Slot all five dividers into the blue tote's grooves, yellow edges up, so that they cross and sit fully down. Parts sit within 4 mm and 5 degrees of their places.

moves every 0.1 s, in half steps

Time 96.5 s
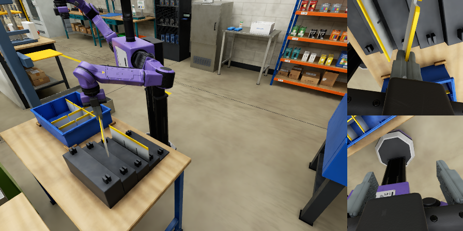C535 R330560566500600500443500582094e343541641 L411627422501600500407500463004e486592454

L448496543500544500500e471494488
L449498542502544499500
L449500542502544499500
L449500542500544500500
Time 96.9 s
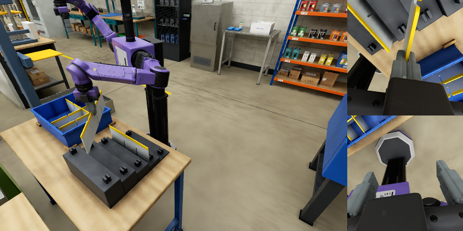C535 R330560566500600500443500582094e343542641 L401627430501600500400501491004e479590451

L448500543500546500500
L448498543500546500500
L449498542500544500500
L449500542500544500500
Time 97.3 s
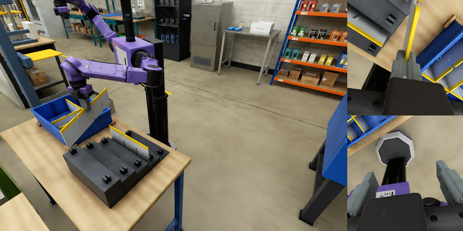C535 R330560566500600500443500582094e343542641 L391627438501600499402501521004e472588450

L449500542502544499500
L448502543502544499500
L448502543500544500500e453498495
L449504542500544500500e451502496
